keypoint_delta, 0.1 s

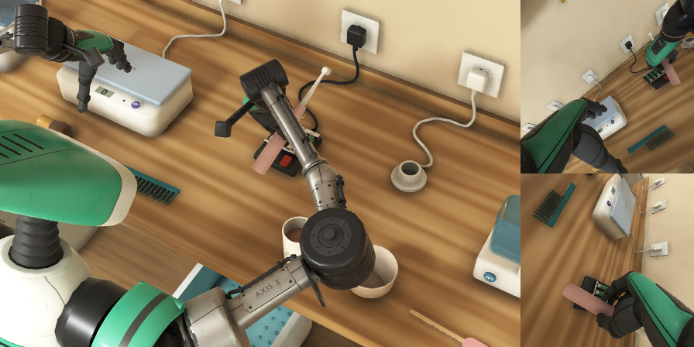R -11 1173 1101, 45 89 3, -54 24 81, 20, tips 16 28 124, 21 62 125, 4 63 126, -13 62 122, -28 59 109. L -313 1039 1093, -1 100 0, -52 0 -85, 96, tips 15 12 123, 21 -106 124, 4 -106 125, -13 -107 122, -28 -104 102. Camera 1296, -3 76 65, 100 4 0

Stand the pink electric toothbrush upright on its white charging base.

R527501496526480510548474490t500520494i499488496m500494498r500498499l500499500 L500500500
